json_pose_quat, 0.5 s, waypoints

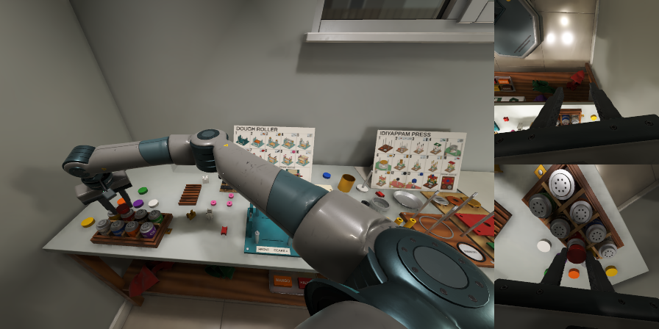R 741 95 104, 26 2 -97, -8 100 0, 40. L 435 407 269, 23 -13 -96, 50 87 0, 58. Base. Head -36 36. Camera 126 -48 610, 65 -48 -59, -59 -81 0
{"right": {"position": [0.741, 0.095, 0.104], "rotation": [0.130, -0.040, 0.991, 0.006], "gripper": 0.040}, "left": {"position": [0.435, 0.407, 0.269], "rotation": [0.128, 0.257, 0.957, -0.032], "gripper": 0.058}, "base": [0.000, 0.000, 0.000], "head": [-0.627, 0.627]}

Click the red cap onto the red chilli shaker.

{"right": {"position": [0.741, 0.093, 0.103], "rotation": [0.130, -0.039, 0.991, 0.004], "gripper": 0.030}, "left": {"position": [0.436, 0.407, 0.269], "rotation": [0.130, 0.257, 0.957, -0.032]}, "base": [0.000, 0.000, 0.001], "head": [-0.624, 0.627]}
